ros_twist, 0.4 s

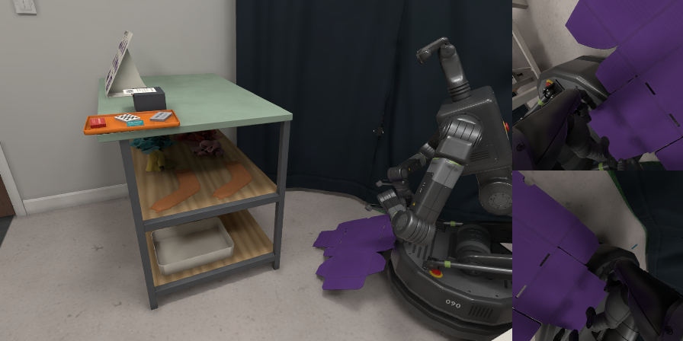R 238 -64 308, -38 61 -70, -33 -79 -51, 40, tips 15 9 116, 15 85 117, 6 44 75, -10 40 66, -22 39 60. L 233 35 297, -32 -78 -53, 39 -62 68, 39, tips 15 -9 116, 15 -84 117, 6 -43 74, -10 -40 66, -21 -39 60. Base. Camera 198 1359 1148, 49 -75 -44, -83 -55 2

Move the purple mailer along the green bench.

right_twist: {linear: {x: 0.001, y: -0.009, z: -0.008}, angular: {x: 0.00, y: 0.00, z: 0.00}}
right_gripper: {position: 0.024}
right_thumb: {thumb_x: 0.000, thumb_y: 0.000, thumb_z: 0.000}
right_index: {index_x: 0.001, index_y: -0.001, index_z: -0.003}
right_middle: {middle_x: 0.000, middle_y: 0.000, middle_z: 0.000}
right_ring: {ring_x: 0.000, ring_y: 0.000, ring_z: 0.000}
right_little: {little_x: 0.000, little_y: 0.000, little_z: 0.000}
left_twist: {linear: {x: -0.002, y: 0.002, z: -0.009}, angular: {x: 0.00, y: 0.00, z: 0.00}}
left_gripper: {position: 0.024}
left_thumb: {thumb_x: 0.000, thumb_y: 0.000, thumb_z: 0.000}
left_index: {index_x: 0.000, index_y: 0.000, index_z: 0.000}
left_middle: {middle_x: 0.000, middle_y: 0.000, middle_z: 0.000}
left_ring: {ring_x: 0.000, ring_y: 0.000, ring_z: 0.000}
left_little: {little_x: 0.000, little_y: 0.000, little_z: 0.000}
cmd_vel: {linear: {x: 0.000, y: 0.000}, angular: {z: 0.000}}
